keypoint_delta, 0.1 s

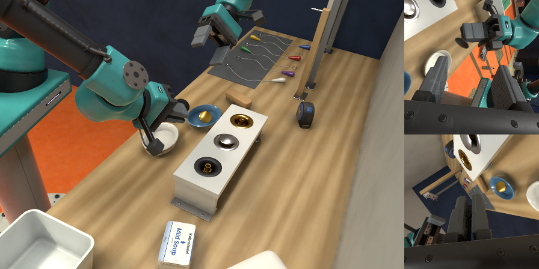R -13 451 608, 76 47 45, -52 86 -3, 7. L 45 355 732, -36 50 -79, -68 -71 -14, 60. Camera 612, 5 64 76, 100 -8 0

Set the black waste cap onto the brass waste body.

R500504505508468507516456518 L500500500
